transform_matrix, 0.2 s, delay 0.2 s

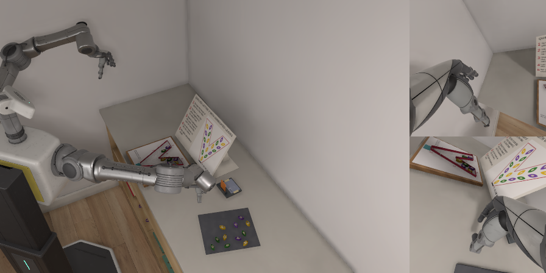R 367 -646 48, -15 6 -99, 95 27 -13, 19, tips 16 26 123, 17 75 124, 7 47 80, -11 43 71. L 671 -54 493, 0 0 -100, -100 0 0, 104, tips 9 10 133, 25 -112 135, 6 -113 135, -11 -113 131. Base. Camera -747 -995 1547, 70 20 -68, 29 -96 1
right matrix: -0.262 0.954 -0.148 0.367 0.960 0.273 0.061 -0.646 0.098 -0.126 -0.987 0.048; gripper: 0.019; thumb: 0.016 0.026 0.123; index: 0.017 0.075 0.124; middle: 0.007 0.047 0.080; ring: -0.011 0.043 0.071
left matrix: 0.000 -1.000 -0.003 0.671 -1.000 0.000 0.002 -0.054 -0.002 0.003 -1.000 0.493; gripper: 0.104; thumb: 0.009 0.010 0.133; index: 0.025 -0.112 0.135; middle: 0.006 -0.113 0.135; ring: -0.011 -0.113 0.131
base: 0.000 0.000 0.000

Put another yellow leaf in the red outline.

right matrix: -0.072 0.981 -0.182 0.308 0.995 0.083 0.054 -0.725 0.068 -0.177 -0.982 0.045; middle: 0.007 0.047 0.079
left matrix: 0.000 -1.000 -0.001 0.672 -1.000 0.000 0.001 -0.054 -0.001 0.001 -1.000 0.493
